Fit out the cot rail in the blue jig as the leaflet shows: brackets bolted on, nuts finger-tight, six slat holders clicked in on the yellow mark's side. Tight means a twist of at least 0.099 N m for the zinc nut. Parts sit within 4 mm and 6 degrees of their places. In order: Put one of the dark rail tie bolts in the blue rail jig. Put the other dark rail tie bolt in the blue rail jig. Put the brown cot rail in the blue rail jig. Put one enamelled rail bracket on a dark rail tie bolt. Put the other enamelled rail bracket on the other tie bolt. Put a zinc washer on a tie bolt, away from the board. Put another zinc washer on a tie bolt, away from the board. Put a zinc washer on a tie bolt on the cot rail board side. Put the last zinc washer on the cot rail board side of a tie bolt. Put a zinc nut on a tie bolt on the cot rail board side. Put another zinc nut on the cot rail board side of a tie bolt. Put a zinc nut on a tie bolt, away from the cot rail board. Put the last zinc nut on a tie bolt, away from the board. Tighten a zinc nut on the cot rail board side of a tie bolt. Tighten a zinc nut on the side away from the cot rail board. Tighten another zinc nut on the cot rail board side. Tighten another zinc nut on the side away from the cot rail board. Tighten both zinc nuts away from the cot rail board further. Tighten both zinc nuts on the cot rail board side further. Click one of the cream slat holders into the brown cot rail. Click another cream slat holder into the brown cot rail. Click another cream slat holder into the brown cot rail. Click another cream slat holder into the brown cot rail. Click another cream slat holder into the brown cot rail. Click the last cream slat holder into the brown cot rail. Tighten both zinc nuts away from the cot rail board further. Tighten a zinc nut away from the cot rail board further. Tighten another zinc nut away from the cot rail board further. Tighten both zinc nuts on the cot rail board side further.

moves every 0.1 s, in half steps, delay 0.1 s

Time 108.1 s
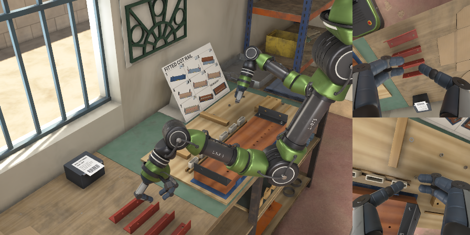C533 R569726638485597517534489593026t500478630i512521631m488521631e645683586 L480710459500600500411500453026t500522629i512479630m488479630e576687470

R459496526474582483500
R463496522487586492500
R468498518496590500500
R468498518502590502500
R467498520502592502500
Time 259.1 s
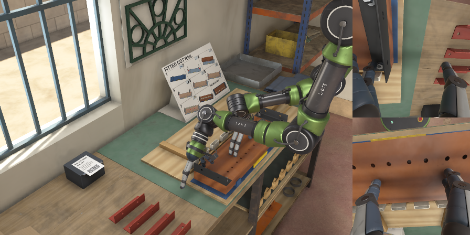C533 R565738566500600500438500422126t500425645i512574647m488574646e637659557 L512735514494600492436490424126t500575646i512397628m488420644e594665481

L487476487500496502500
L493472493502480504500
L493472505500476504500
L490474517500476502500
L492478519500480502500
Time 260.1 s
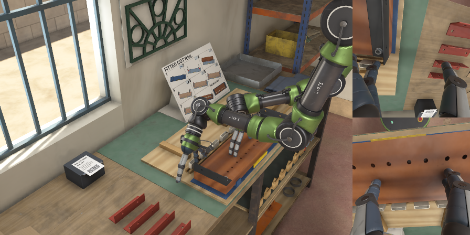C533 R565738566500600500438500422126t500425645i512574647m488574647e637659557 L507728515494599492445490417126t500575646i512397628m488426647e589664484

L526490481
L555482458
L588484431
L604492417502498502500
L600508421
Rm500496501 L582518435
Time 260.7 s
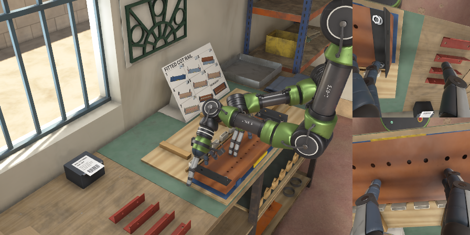C533 R565738566500600500438500422126t500425645i512574647m488574647e638659557 L519726506493599492446490417126t500575646i512397628m488426647e602666474

L551518459
L526510481
hold
hold
hold
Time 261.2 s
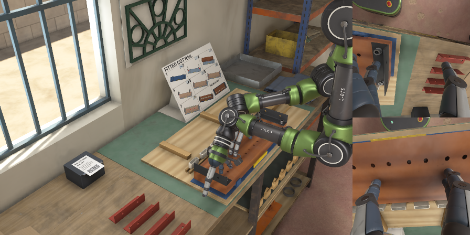C533 R565738566500600500438500421126t500425645i512574647m488574646e637659557 L530728498493599493446490416126t500575646i512397628m488426647e613666466

L506502499500490500500
L515504496500480500500
L525508491502468502500
L532510487502458502500
L536512486502450502500
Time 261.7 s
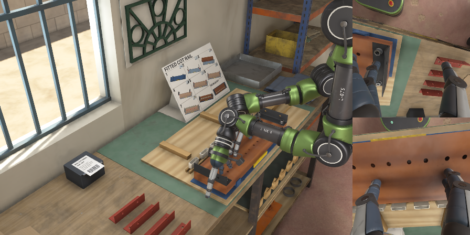C533 R565738566500600500438500421126t500425645i512574647m488574646e637659557 L532729497493599492454490412126t500575646i512397628m488426647e613666466

L536512486502448502500
L531518489502456502500
L525524491502468502500
Rt500504502 L522526499500482500500
L520520504500494500500
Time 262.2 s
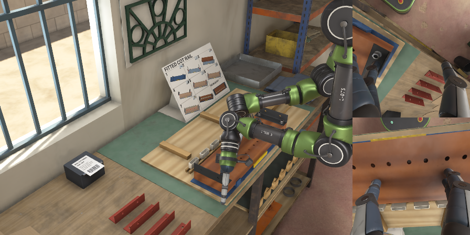C533 R565738566500600500438500422126t500425645i512574647m488574646e637659557 L539733494494599491486491401126t500575646i512397628m488426647e613666466

L509512511498514498500
L499506512498530496500
L495502511496544496500
L495500507496548496500
Rm500497502 L496498502496552496500
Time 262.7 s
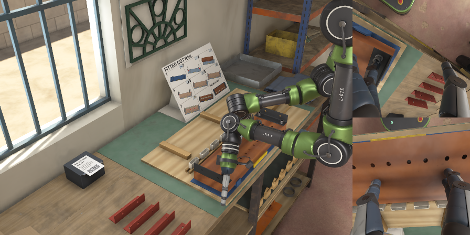C533 R565738566500600500438500421126t500425646i512574647m488574646e637659557 L539735496494599492477490403126t500575646i512397628m488426647e613666466

L493498495496552496500
L485498492496552496500
Ri500499501 L477498491496550496500
Rt500504501 L468498494496550496500
L466498496496542498500
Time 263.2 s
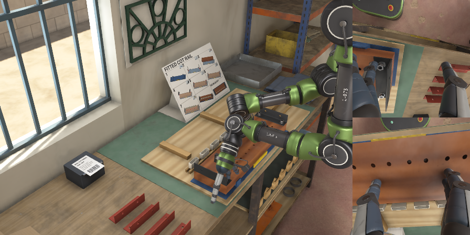C533 R565738566500600500438500422126t500425646i512574647m488574647e637659557 L536735496495600492445490417126t500575646i512397628m488421645e616665464

Ri500498501m500496501 L481488492498508502500
L500478484502468504500
L516478482503438508500
L526488485505422509500
L531504493503420506500
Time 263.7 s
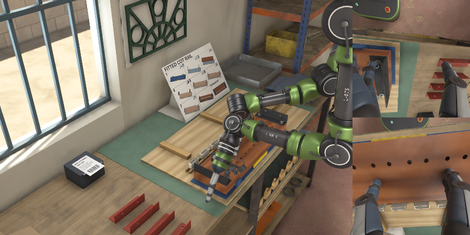C533 R565738566500600500438500422126t500425645i512574647m488574647e637659557 L534732494494600492445490417126t500575646i512397628m488422645e616665464

L532512504503424506500
L529516509502448504500
L525518511500474502500
Rt500503502 L511514513498506498500
L498506514496528496500
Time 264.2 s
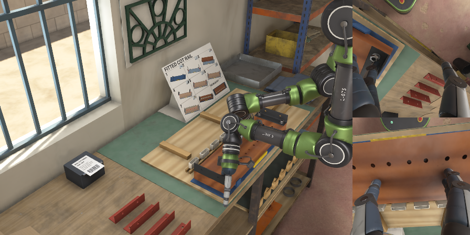C533 R565738566500600500438499422126t500425645i512574647m488574647e637659557 L540734494493599492488491401126t500575646i512397628m488426647e614666465

L495502511497544494500
Rt500504502i500498500 L495500507494550495500
L496500502494552495500
L496500496495552493500
Rt500505501 L487498492496552496500
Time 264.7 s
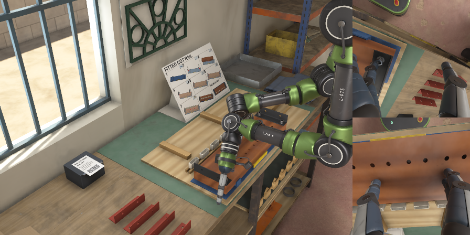C533 R565738566500600499438500421126t500424646i512574647m488574647e637659557 L538735497494599491464490407126t500575646i512397628m488422645e614666465

L477498491496552496500
L466498494496550498500
L466496496496544498500
L481486492500508500500
L500478484502470504500
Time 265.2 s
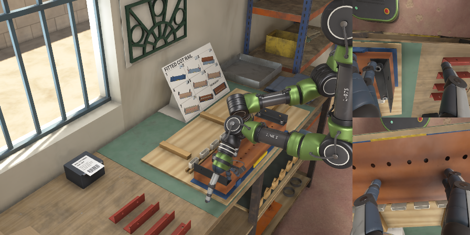C533 R565738566500600500438500422126t500425645i512574646m488574646e637659557 L534735496495599491434490426126t500575646i512397628m488419643e616665464

L516478482505438509500
Ri500497502 L526488485505422509500
Rt500503502 L531502495503420506500
L532512506503424506500
Rm500496502 L529516509502448504500
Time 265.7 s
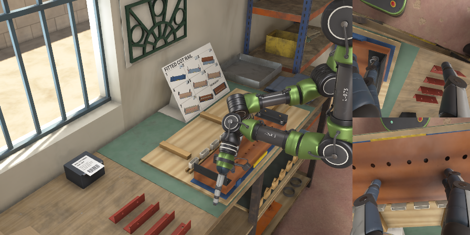C533 R565738566500600500438499422126t500425645i512574647m488574646e637659557 L537733493494599492467490406126t500575646i512397628m488425647e615665465

Rt500504502 L525518509500474502500
L511512511498506498500
L498506514498528496500
L492502513497544494500
L495500509497550494500
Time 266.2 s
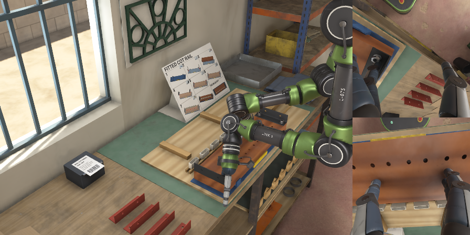C533 R565738566500600500438499421126t500424645i512574647m488574647e637659557 L539735495493599492484491402126t500575646i512397628m488429648e613666466

Rt500505502 L496498502494552495500
L494498495494552495500
Ri500498500 L487498492496552496500
Rm500496501 L477498491496552496500
L468498494496552496500
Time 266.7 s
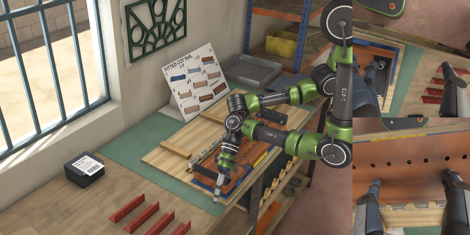C533 R565738566500600500438500422126t500425646i512574647m488574647e637659557 L537735496494599491451489413126t500575646i512397628m488421645e615665464

Rm500496501 L466496496496544498500
L481488492500508502500
L500478484502468504500
L516478482503438508500
L526488485505424509500
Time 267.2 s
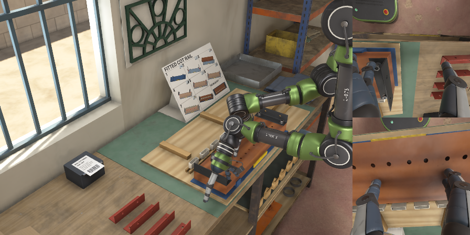C533 R565738566500600500438500422126t500425646i512574646m488574646e637659557 L533734495495599491437490423126t500575646i512397628m488418643e616665464

Ri500497502 L531502495503420508500
L532510504503424506500
L523510507502448504500
L514508504
L504504502500492500500
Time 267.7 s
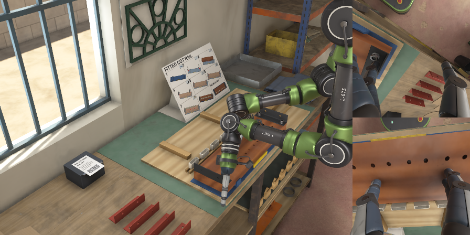C533 R565738566500600500438500421126t500425646i512574647m488574646e637659557 L539733494493599491485490402126t500575646i512397628m488425647e614666466

Rm500496502
hold
hold
L508504503
Rt500504501 L513510506500502500500
L509510511498514498500
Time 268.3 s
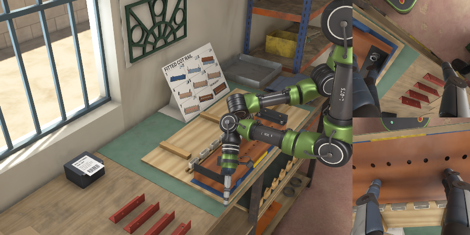C533 R565738566500600500438500422126t500425646i512574647m488574647e637659557 L539734494494599491489491401126t500575646i512397628m488426647e613666466

L498504514498530496500
L493500511496542496500
Ri500497501 L495500507496548496500
L496500502496550496500
L496500496497552494500
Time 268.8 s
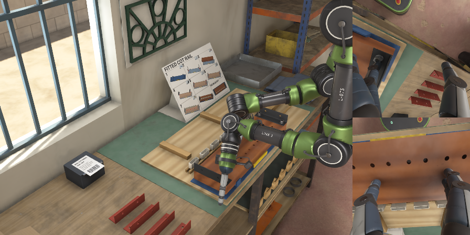C533 R565738566500600499438499421126t500425645i512574647m488574647e638659557 L538735497493599491471490405126t500575646i512397628m488428647e613666465

Rt500505502 L489498491497554494500
L479498492496552496500
L468498494496550498500
L466498496496542498500
Rt500504503i500496501 L483488490498508502500
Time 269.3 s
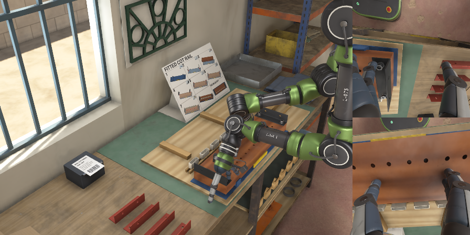C533 R565738566500600500438499422126t500425645i512574647m488574647e637659557 L535735496495600492439490422126t500575646i512397628m488420644e616665464

L502478484502468504500
L518478482503436508500
L528488485505422507500
Ri500497501 L533502496503420506500
Rt500505501m500497501 L532512506503426506500
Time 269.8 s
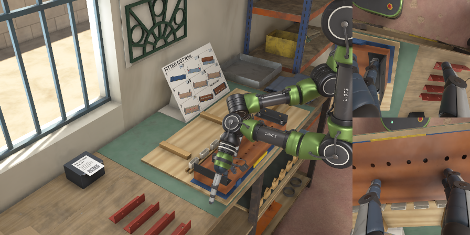C533 R565738566500600500438500422126t500425646i512573646m488574647e637659557 L535732493494599492456490411126t500575646i512397628m488425646e616665464

L529518509502448504500
L523518511500476502500
Ri500497501 L511512511498506498500
L498504514498528496500
L495500511497542494500
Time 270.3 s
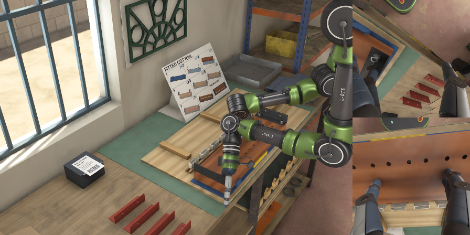C533 R565738566500600500438500421126t500425645i512574646m488574646e637659557 L540735495493599491487490401126t500575646i512397628m488428647e613666466

L495500507497550494500
L496498502496552496500
Ri500498502 L496498496496552496500
L487498492496552496500
Ri500497502 L479500492496552496500
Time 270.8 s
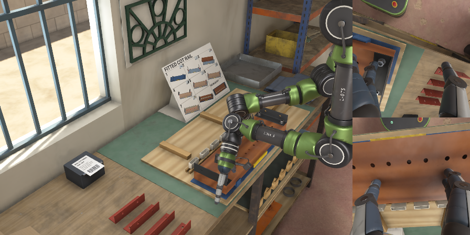C533 R565738566500600500438500421126t500425645i512574646m488574646e638659557 L538735497494599492458490410126t500575646i512397628m488422645e615665464

L468500494496552496500
L466498496496544498500
L481486490498508502500
Rt500504502i500496501 L500478482502468504500
Rm500496502 L516478482503438508500
